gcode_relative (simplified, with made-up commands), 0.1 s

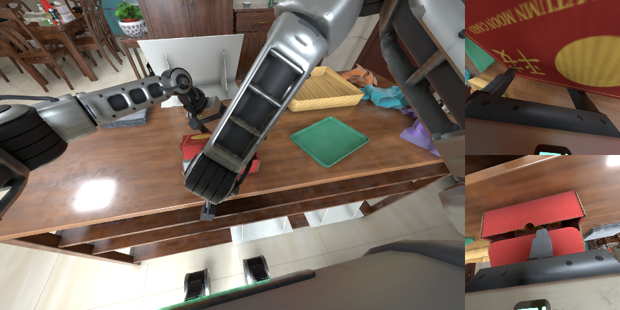R 375 -12 98, 67 -1 -74, 2 100 0, 0. L 526 -63 78, 0 -52 -86, 37 80 -48, 105. Base. Head -12 50. Camera 115 -15 440, 63 -13 -77, -20 -98 0

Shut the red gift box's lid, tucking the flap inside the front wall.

T1 G91 G1 X0.9 Y0.3 Z-2.3 A-0.1 B3.0 C0.0 S0.0
T2 G91 G1 X0.0 Y0.0 Z-1.5 A0.0 B0.0 C0.0 S105.2
